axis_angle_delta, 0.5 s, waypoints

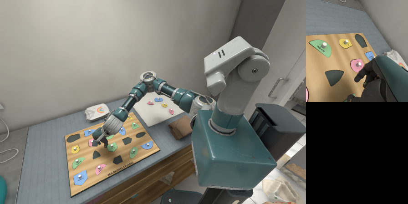R 561 -137 78, 0 -1 -100, 93 -37 0, 16, tips 15 25 124, 15 69 126, 6 43 74, -10 40 66, -21 39 59. Base. Camera 246 315 735, 6 -80 -60, -100 -9 2

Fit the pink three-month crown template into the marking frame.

position: -8.0 -18.4 0.9; rotation: -0.01 0.03 1.00 19.4; gripper: 1.6; thumb: 0.0 0.1 0.0; index: 0.0 -0.1 -0.1; middle: 0.0 0.0 0.0; ring: 0.0 0.0 0.0; little: -0.1 0.1 0.0
base: 0.0 0.0 0.0
